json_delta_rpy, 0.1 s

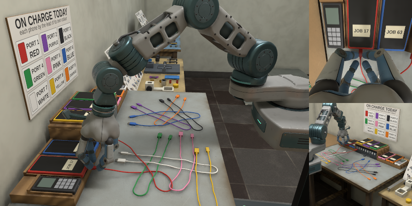R 670 285 59, 18 7 -98, -64 -75 -17, 21, tips 0 -20 158, 20 0 157, 0 20 157, -20 0 158. Base. Camera 433 862 530, 11 -90 -42, -99 -12 0

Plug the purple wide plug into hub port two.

{"arm": {"position": {"x": -3.6, "y": -0.3, "z": 7.0}}}
